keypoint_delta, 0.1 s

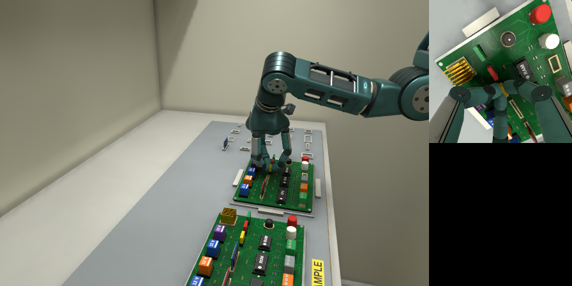R 128 349 695, 8 100 -3, 23 -5 -97, 0, tips 0 -5 149, 11 6 151, -6 3 148. Base. Camera 388, 0 38 92, 100 0 0

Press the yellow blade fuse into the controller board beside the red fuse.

R501506499495502533512498465t500524482i462478465m530483472 B500500500
